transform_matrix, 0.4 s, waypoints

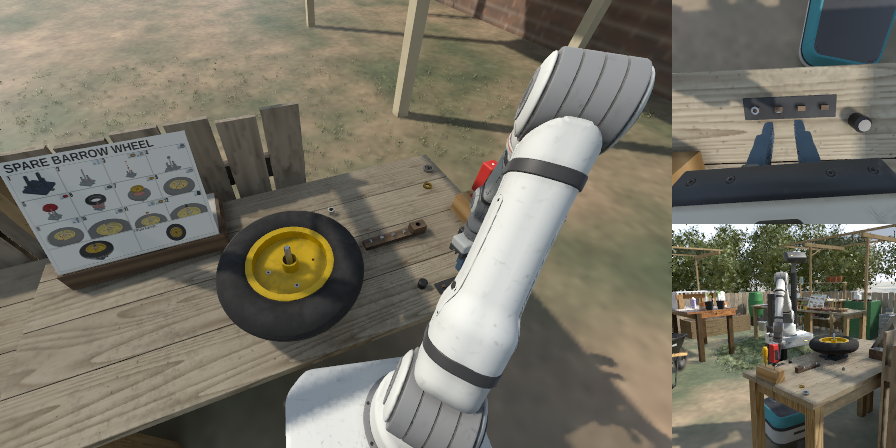R 403 -276 64, -10 -3 -99, -26 96 0, 24. Base. Head -7 49. Camera 1 140 757, 65 -8 -75, -13 -99 0
matrix: -0.959 -0.263 -0.104 0.403 -0.262 0.965 -0.029 -0.276 0.108 -0.001 -0.994 0.064; gripper: 0.024
base: 0.000 0.000 0.000
head: -0.128 0.854

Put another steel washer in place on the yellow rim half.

matrix: -0.970 -0.221 -0.106 0.404 -0.219 0.975 -0.032 -0.284 0.110 -0.008 -0.994 0.040
